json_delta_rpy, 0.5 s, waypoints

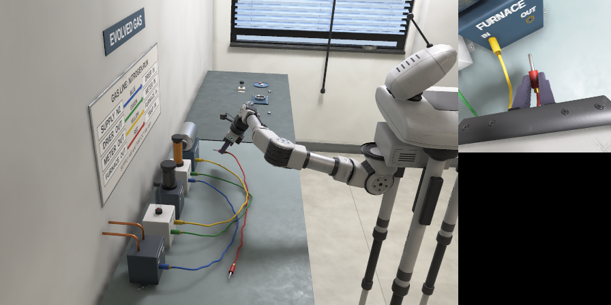R 816 -349 938, 47 -12 -87, -24 -97 0, 15. Base. Camera 688 1364 1812, 5 -89 -46, -100 -7 2

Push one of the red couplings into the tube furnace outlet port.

{"arm": {"position": {"x": 39.4, "y": -32.1, "z": -23.6}, "rotation": {"roll": -0.2, "pitch": 0.0, "yaw": 12.6}, "grip": 0.00}}
